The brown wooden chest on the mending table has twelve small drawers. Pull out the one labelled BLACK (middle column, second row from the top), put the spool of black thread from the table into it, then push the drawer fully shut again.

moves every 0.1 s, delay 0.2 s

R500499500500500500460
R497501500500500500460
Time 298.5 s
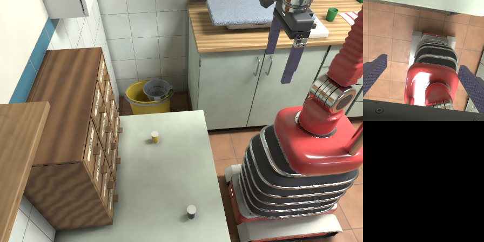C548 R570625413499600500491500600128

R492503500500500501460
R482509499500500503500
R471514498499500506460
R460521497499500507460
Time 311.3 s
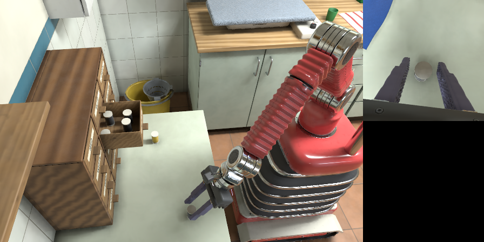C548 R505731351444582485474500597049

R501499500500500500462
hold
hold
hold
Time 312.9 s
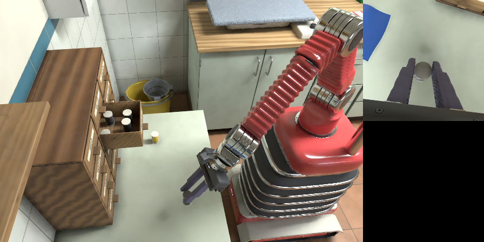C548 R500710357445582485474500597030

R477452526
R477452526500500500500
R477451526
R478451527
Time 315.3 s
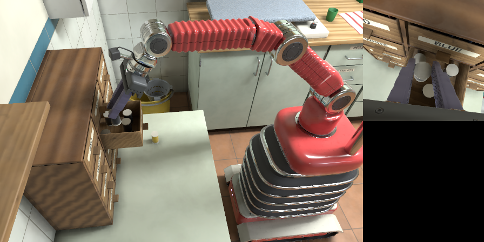C548 R445658400445582485474500597030

R499513500
R499522500
R499528500
R499531500
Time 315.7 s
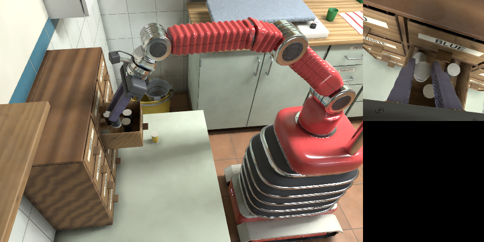C548 R444662400445582485474500597030

R500528500
R501523500
R501516500
R501510500
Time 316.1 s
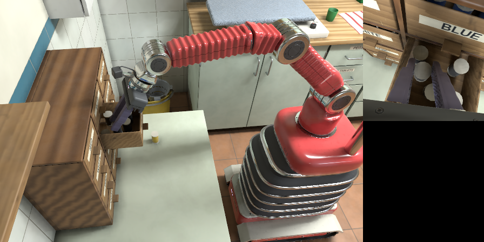C548 R443674400445582485474500597030

R501505500500500500510
R501502500500500500507
hold
hold
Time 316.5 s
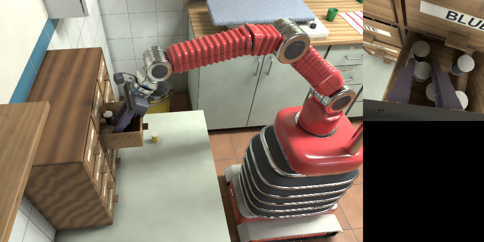C548 R444678400445582485474500597030

hold
hold
hold
hold
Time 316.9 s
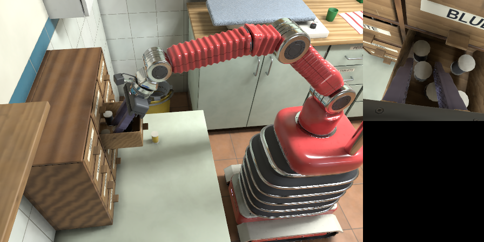C548 R444678400445582485474500597037

hold
hold
R501493501
R502487501
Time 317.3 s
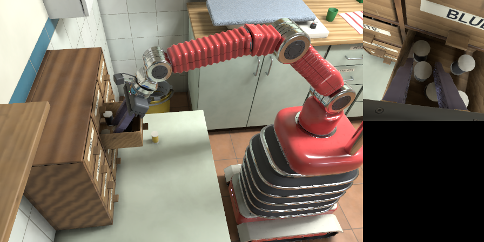C548 R444678400445582485474500597037

R505478501
R510474502500501501500
R521475506499504502500
R532481510499506503500
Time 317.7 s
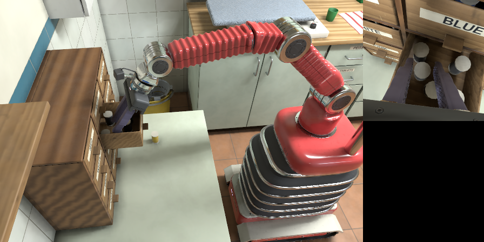C548 R445673400445582485474500597037

R543485513499508503500
R547487514500508504500
R544491513500508504500
R537497512500507503500
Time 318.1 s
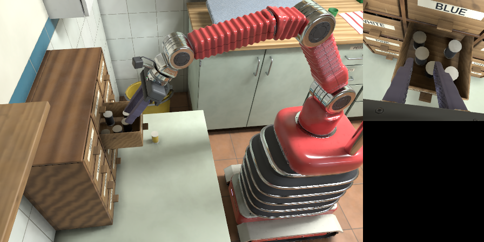C548 R458666404440579489483500598037

R526509511500505501500
R515520509
R504526507500501500500
R496524505
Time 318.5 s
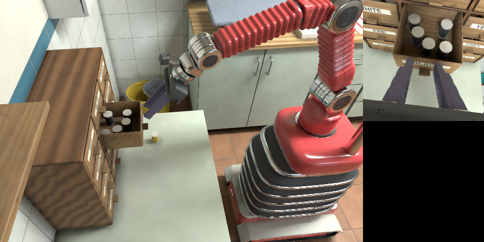C548 R471667408436576494491500600037

R489516502
R482507500
R476501498
R471499497
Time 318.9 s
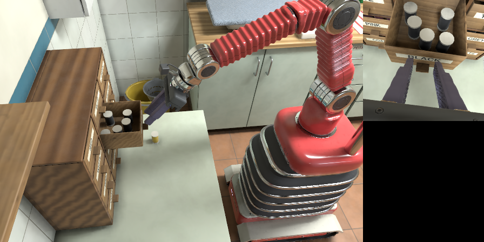C548 R469675410436576494491500600037

R462499496
R455499495
R452499495
R455499495
